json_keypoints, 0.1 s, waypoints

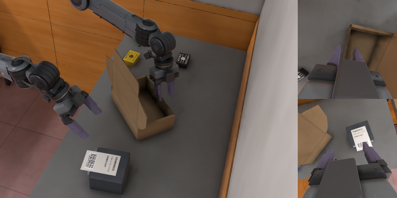R 441 -260 176, 65 0 -76, 0 -100 0, 94. L 619 9 107, 17 -17 -97, -70 -71 0, 41. Camera 787 -932 1092, -16 66 -73, 95 30 6
{"right": {"points": [364.1, -260.5, 267.8, 441.3, -203.3, 176.1, 441.6, -317.3, 176.1]}, "left": {"points": [598.2, 30.1, 223.2, 597.5, -12.1, 106.8, 640.0, 31.0, 106.7]}}

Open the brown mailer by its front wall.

{"right": {"points": [365.0, -260.4, 268.3, 441.3, -203.3, 175.8, 441.6, -317.3, 175.9]}, "left": {"points": [597.6, 32.2, 197.9, 596.9, -10.0, 81.6, 639.4, 33.1, 81.4]}}
